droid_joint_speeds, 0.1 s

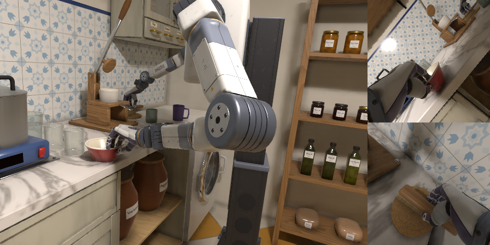R joints 72 60 -104 50 114 -25 -17, 624 -581 934, -1 0 -100, 100 -7 -1, 30, tips 15 23 124, 20 68 125, 4 67 126, -13 66 121, -28 63 109. L joints -36 42 -31 127 -77 -25 81, 324 146 924, 62 -10 -78, -67 45 -59, 0, tips 14 -38 124, 21 -53 125, 2 -51 125, -13 -53 121, -27 -47 108. Torso joints 843. Camera -76 907 1216, 22 -95 -21, -97 -24 7

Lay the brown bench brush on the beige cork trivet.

[0.00, -0.01, 0.00, -0.01, 0.00, 0.00, 0.00, 0.85, -0.009, -0.140, 0.070, 0.001, 0.085, 0.035, -0.001, 0.056, 0.018, -0.004, 0.021, 0.010, 0.000, 0.000, 0.000, 0.01, 0.00, 0.00, -0.01, 0.00, 0.00, 0.01, 1.00, 0.005, 0.126, 0.075, 0.008, -0.079, 0.045, -0.013, -0.045, 0.025, -0.003, -0.012, 0.007, -0.021, -0.008, 0.003, 0.000]
